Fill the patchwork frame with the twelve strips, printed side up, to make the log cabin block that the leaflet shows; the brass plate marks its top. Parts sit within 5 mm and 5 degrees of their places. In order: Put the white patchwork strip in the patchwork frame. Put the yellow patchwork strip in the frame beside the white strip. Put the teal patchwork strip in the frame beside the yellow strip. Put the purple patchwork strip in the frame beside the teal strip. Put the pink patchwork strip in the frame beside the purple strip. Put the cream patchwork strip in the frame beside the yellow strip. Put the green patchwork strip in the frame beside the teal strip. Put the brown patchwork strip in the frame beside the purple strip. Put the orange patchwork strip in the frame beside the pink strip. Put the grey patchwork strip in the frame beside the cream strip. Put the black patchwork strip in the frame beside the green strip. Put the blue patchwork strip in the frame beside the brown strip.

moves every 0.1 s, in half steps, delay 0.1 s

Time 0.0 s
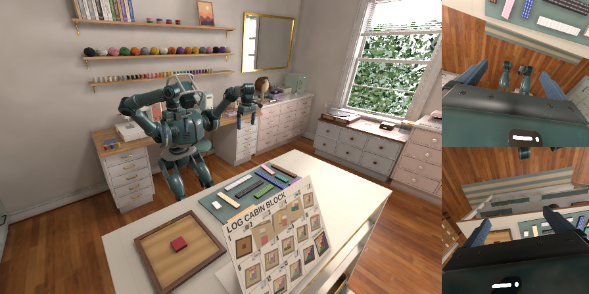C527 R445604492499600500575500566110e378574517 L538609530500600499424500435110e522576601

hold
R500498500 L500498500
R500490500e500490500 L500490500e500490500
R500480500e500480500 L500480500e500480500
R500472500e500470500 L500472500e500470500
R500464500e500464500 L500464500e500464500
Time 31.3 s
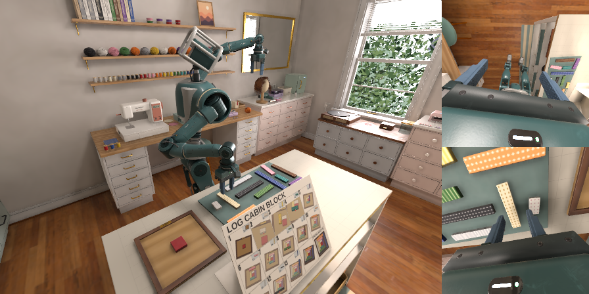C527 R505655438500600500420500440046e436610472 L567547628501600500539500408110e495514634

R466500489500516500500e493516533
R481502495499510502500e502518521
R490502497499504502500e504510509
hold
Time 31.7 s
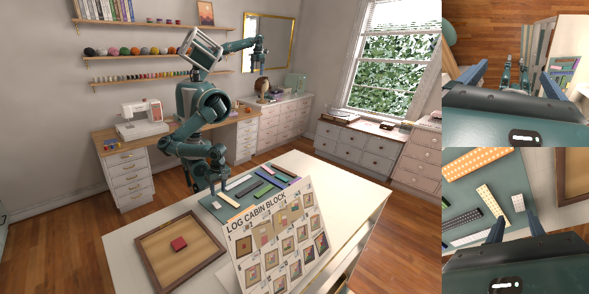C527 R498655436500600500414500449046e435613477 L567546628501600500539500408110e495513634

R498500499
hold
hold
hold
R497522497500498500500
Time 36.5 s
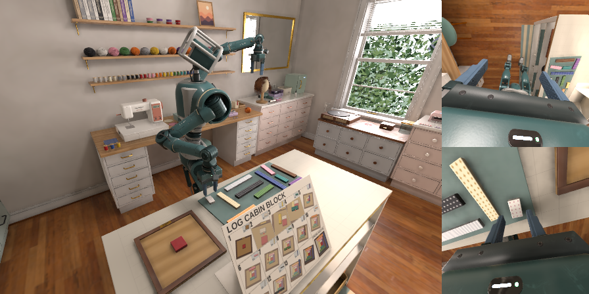C527 R489661445500600500416500446046e429611492 L567546628501600500539500408110e495513634

hold
hold
R500500500
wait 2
R500514500
R499528502500502500500
R499536502
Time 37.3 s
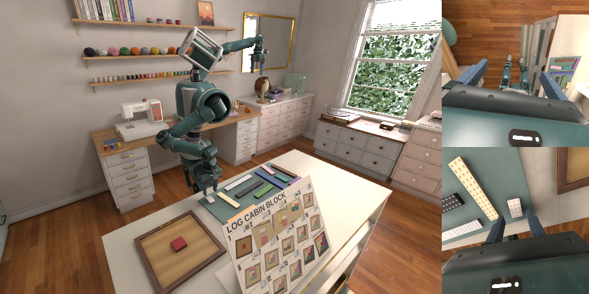C527 R488662445500600500416500446046e429611492 L567546628501600500539500408110e495513634

R498536499
R500530500
R500522500
R500516500
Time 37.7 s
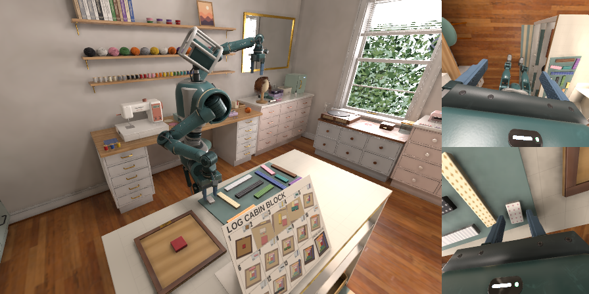C527 R488670445500600500415500447046e431614494 L567546628501600500539500408110e495513634

R500510500
R500506500
hold
hold
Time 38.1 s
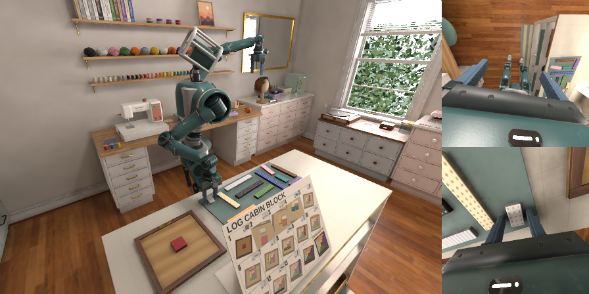C527 R488672445500600500415500447046e431614494 L567546628501600500539500408110e495513634

R500500500500500500478
hold
hold
hold
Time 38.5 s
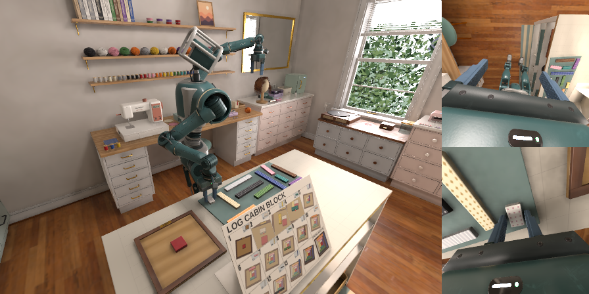C527 R488672445500600500415500447033e431614494 L567546628501600500539500408110e495513634

hold
hold
R500500500500500500493
R500500500500500500504
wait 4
R500488500
R500478500
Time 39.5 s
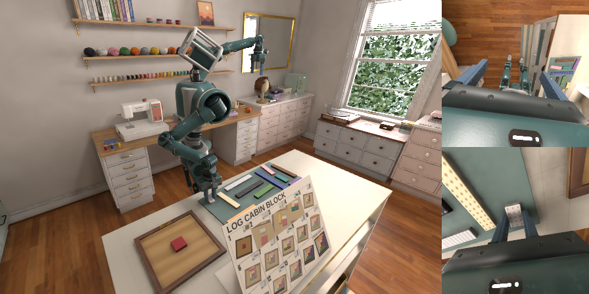C527 R488671445500600500415500447029e431614494 L567546628501600500539500408110e495513634

R497470497500498500500
R496468493500494500500e494490492
R490472483500486500500e495488488
R483478471500476500500e497492489
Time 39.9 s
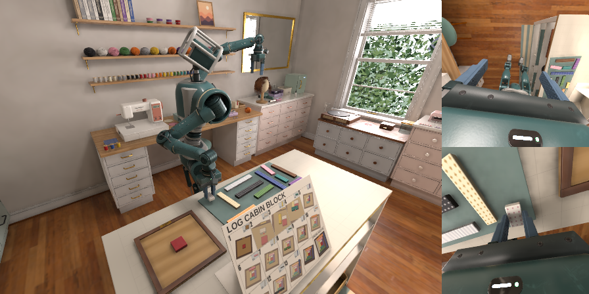C527 R487665443500600500418500443029e430611492 L567546628501600500539500408110e495514634

R472484457500464500500e503500490
R465490447500454500500e506510491
R459496439500448500500e510512486
R456498434500444500500e512510480
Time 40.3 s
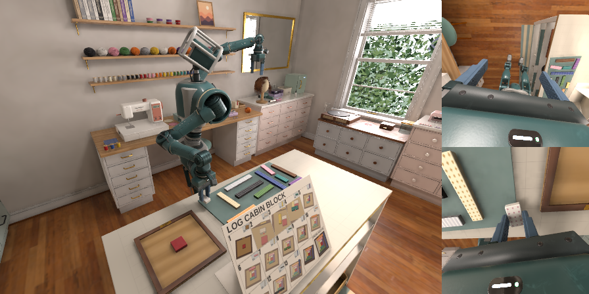C527 R481662434500600500436500423029e430612491 L567547628501600500539500408110e495513634

R456500432500442500500e511506474
R456502432500442500500e512506472
R454500432500442500500e509498467
R454500434500442500500e509498465
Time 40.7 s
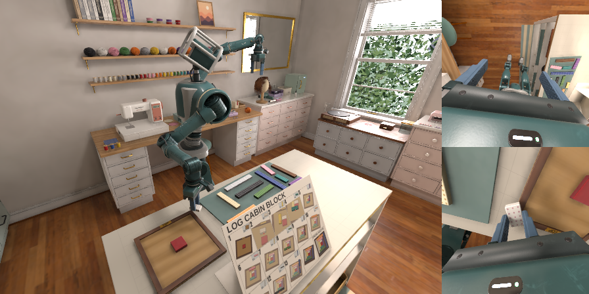C527 R471662418500600500478501402029e433613483 L567546628501600500539500408110e495513634

R454500432500440500500e509492461
R456500432500440500500e513494460
R454498432498442501500e514490458
R458502435498444499500e517496459
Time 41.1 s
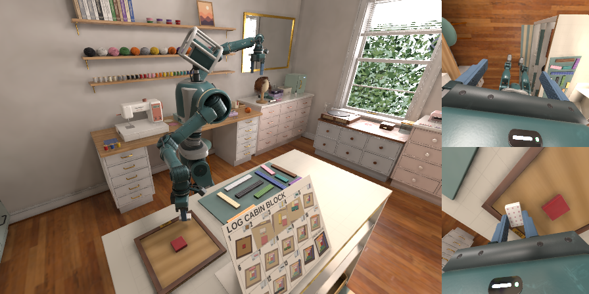C527 R461662403500600501522500402029e436612474 L567546628501600500539500408110e495513634

R461500439500448500500e517490459
R466502449500454500500e518492464
R473502462499464502500e518498474
R481504472499474502500e514500481
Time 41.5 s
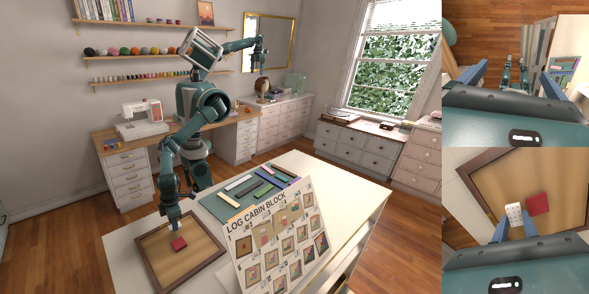C527 R454663392500600501553500415029e439610466 L567546628501600500539500408110e495513634

R489504480498484501500
R493504488498492499500
R497504495500496500500
R499502498
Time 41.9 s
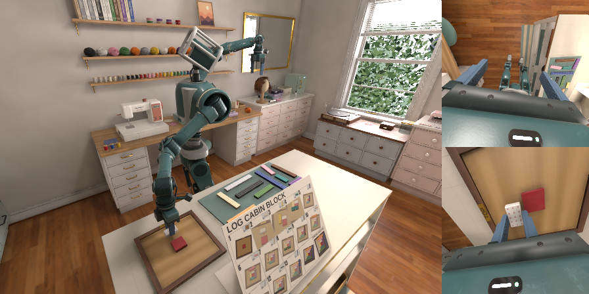C527 R452663389500600500559500419029e440610465 L567546628501600500539500408110e495513634

R498502499
hold
hold
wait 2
R510508503500498500500
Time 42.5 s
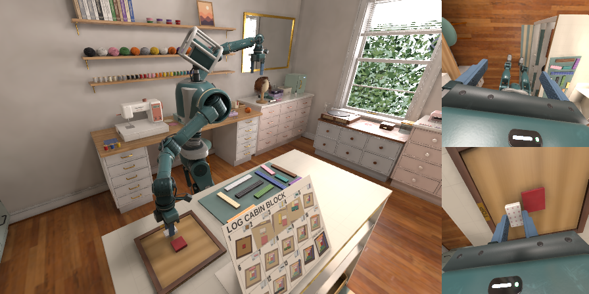C527 R452664389500600500560500420029e441610464 L567546628501600500539500408110e495513634

R517514505500496500500
R514518504
R506516502
R499516502
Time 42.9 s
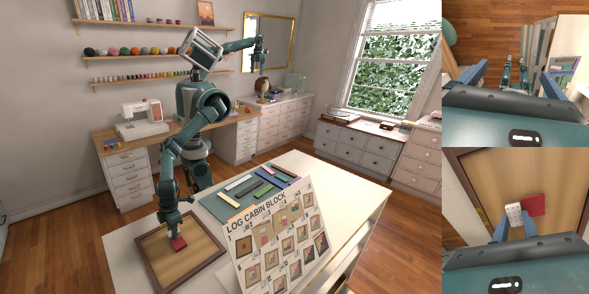C527 R454667390500600500561500421029e441611465 L567546628501600500539500408110e495513634

R500514500
R501512498
R503508497
hold
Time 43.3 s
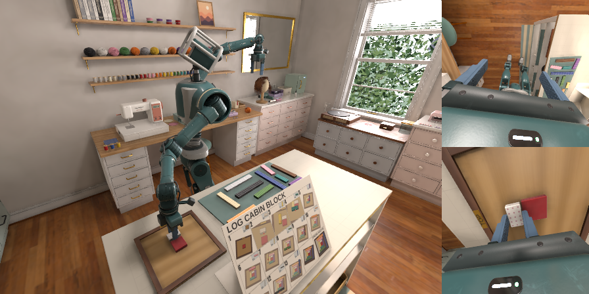C527 R454670389500600500561500421029e442612464 L567546628501600500539500408110e495513634

R502502499
R501502498
R500504500
hold
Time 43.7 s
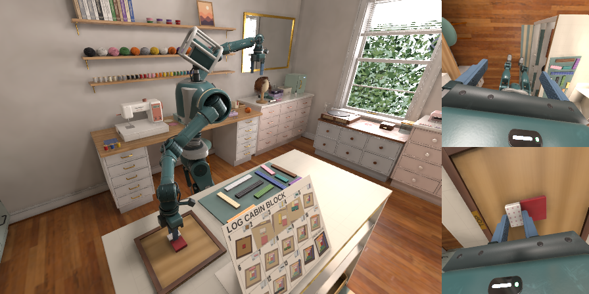C527 R455670389500600500561500421029e442612464 L567546628501600500539500408110e495513634

R500502500500500500514
hold
hold
hold
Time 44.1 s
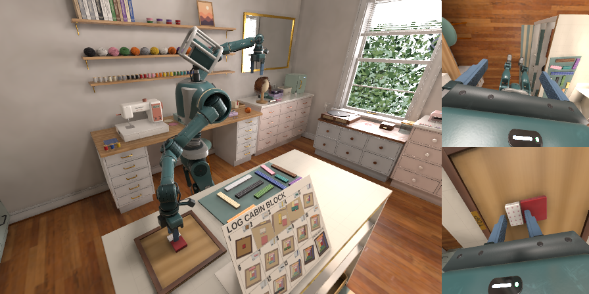C527 R454670389500600500561500421043e442612464 L567546628501600500539500408110e495513634

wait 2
R502490501
R506482502500500500503
R520476510e496504507
R538476519500498500500e499510512
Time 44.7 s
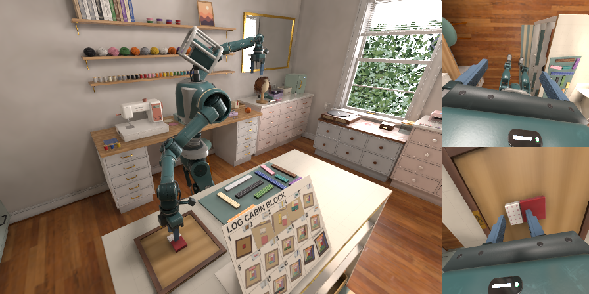C527 R456668390500600500561500421046e442612465 L567546628501600500539500408110e495513634

R566478531e502514515
R589482539500498500500e507518512
R603488547500498500500e514526510
R611492551500498500500e521528506
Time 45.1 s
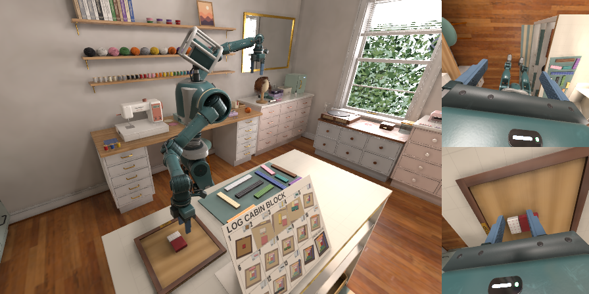C527 R471663397500600499562500422046e443616467 L567547628501600500539500408110e495513634

R614496552501496498500e529530500
R614500552e535530493
R614500552502496501500e541532488
R614500552e537516477
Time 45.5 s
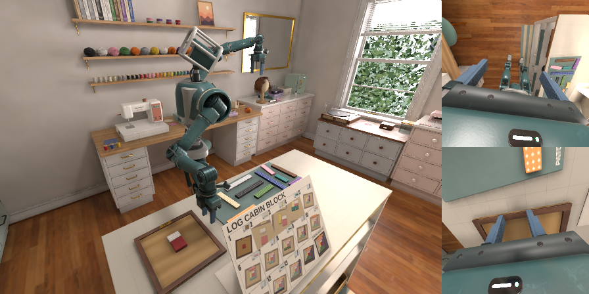C527 R492663406500600499564499423046e448621467 L567546628501600500539500408110e495513634

R614500552501498498500e535506470
R612500551501498498500e537498462
R612500551501496498500e547498457
R614498552e552488448
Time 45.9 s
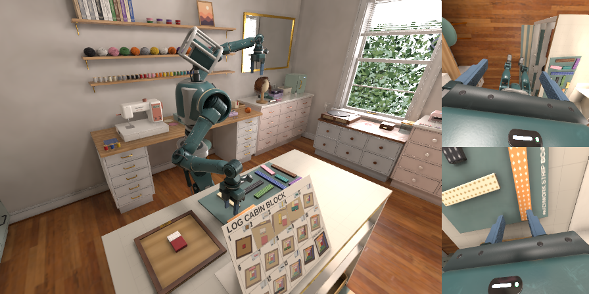C527 R519663419500600499565500424046e459623459 L567546628501600500539500408110e495513634

R612500551501498498500e560486446
R611500551501496498500e569484446
R599500546e572490457
R585500540e565482460
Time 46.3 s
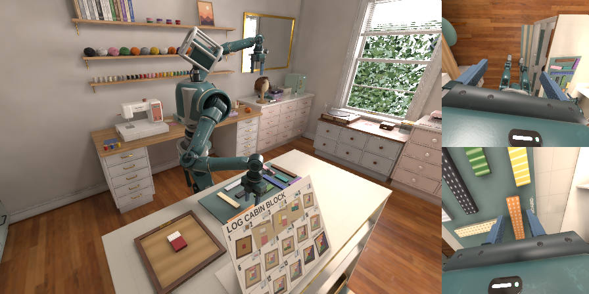C527 R543663430500600499567500426046e472620448 L567546628501600500539500408110e495514634

R566500531502498501500e554482469
R548500521500498500500
R531498515
R518500509
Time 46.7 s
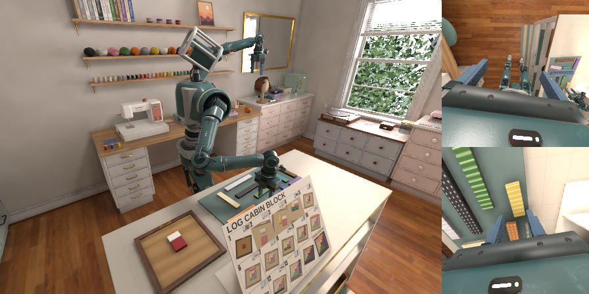C527 R556663436499600499568500426046e482618443 L567547628501600500539500408110e495513634

R509500505
R506500502
hold
hold
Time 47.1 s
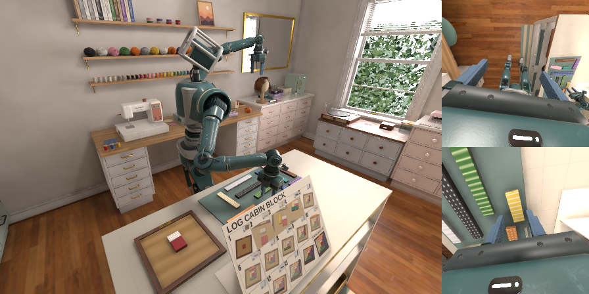C527 R558663437500600499568500426046e483618443 L567546628501600500539500408110e495513634

hold
R502512501500498500500
R504524499
R504530499500498500500
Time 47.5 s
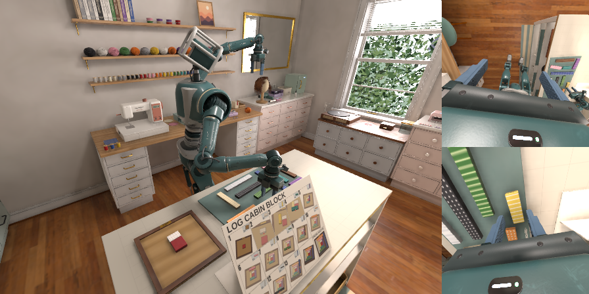C527 R558665437500600500568500427046e483618443 L567546628501600500539500408110e495513634

R504528501
R502522501
R500516500
R500514500
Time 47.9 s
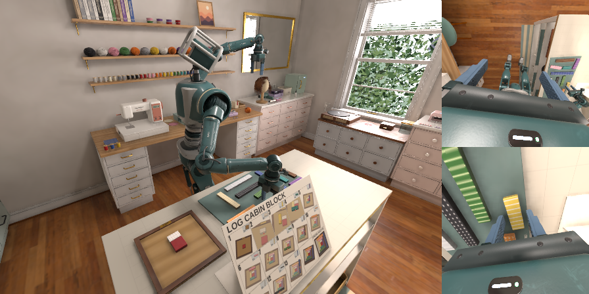C527 R559670437500600499569500427046e484619444 L567546628501600500539500408110e495513634

R500510500
R500504500
hold
R500500500500500500477
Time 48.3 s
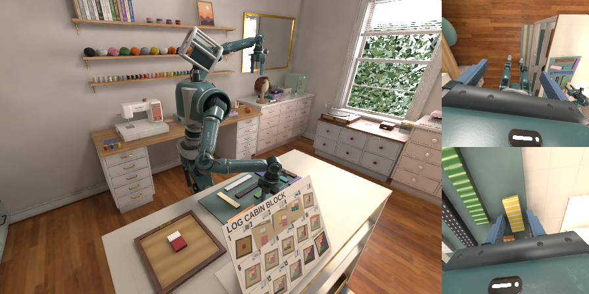C527 R559671437500600500569500427046e484619444 L567546628501600500539500408110e495513634

hold
R500502500
hold
hold
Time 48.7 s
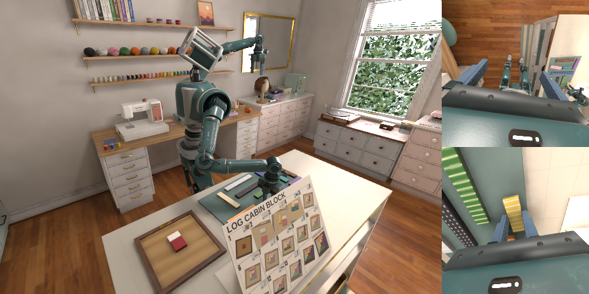C527 R559671437500600500569500427029e484619444 L567546628501600500539500408110e495513634

hold
R500502500500500500493
R500502500500500500504
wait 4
R500490500
R500478500
R497470497500502500500
R488470492500504500500
